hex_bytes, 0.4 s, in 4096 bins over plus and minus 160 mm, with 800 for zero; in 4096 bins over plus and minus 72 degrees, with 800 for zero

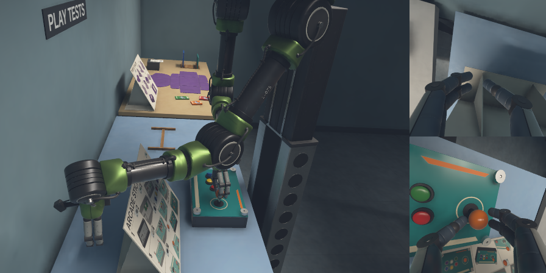R 116 711 934, 13 92 -36, 30 -38 -87, 36, tips 0 -27 145, 12 26 147, -12 26 146. L -232 629 607, 0 100 0, -23 0 97, 18, tips 0 18 145, 12 -17 146, -12 -17 146. Base. Camera 820, 4 46 89, 100 -8 0

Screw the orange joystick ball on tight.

7E380E80E7F9A00304B63800800800800800800800800800800800800800800800DB3800800800800800800800800800800800800
